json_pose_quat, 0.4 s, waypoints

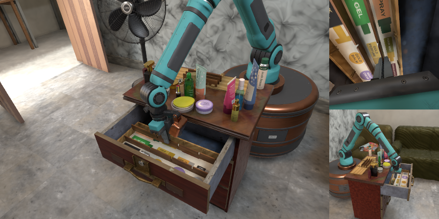R 833 24 511, -7 15 -99, -96 -28 2, 3. Camera 1217 555 1152, -47 -65 -59, -77 63 -8
{"arm": {"position": [0.833, 0.024, 0.511], "rotation": [0.041, -0.798, 0.597, 0.074], "gripper": 0.003}}

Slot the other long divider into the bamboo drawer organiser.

{"arm": {"position": [0.833, 0.024, 0.496], "rotation": [0.042, -0.798, 0.597, 0.076], "gripper": 0.000}}
